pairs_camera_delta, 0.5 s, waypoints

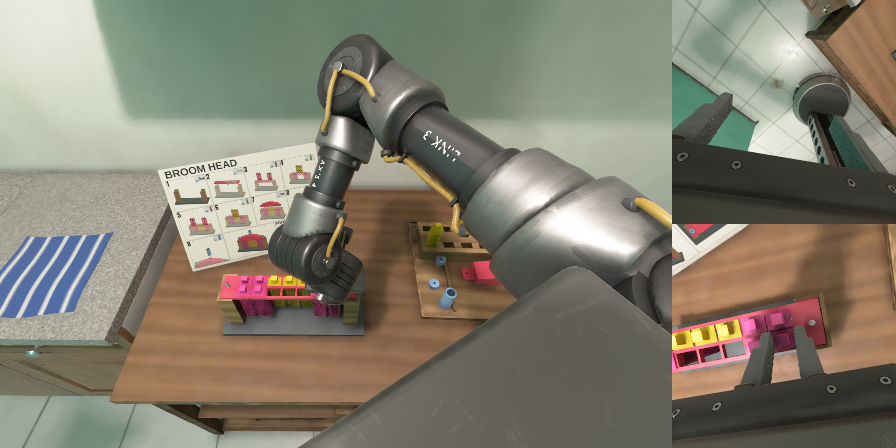R -2 133 704, 0 26 96, 100 0 0, 24. L -594 207 257, 0 64 77, 87 -38 32, 110. Base. Head -30 50. Camera 809, 0 -64 -77

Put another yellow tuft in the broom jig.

R: position x=+149 y=-89 z=+63 rotation rx=+0.2 ry=+0.4 rz=+0.7 grip=+7 | L: position x=+1 y=+0 z=+0 | base forward=+0 left=+0 turn_left=+0.0
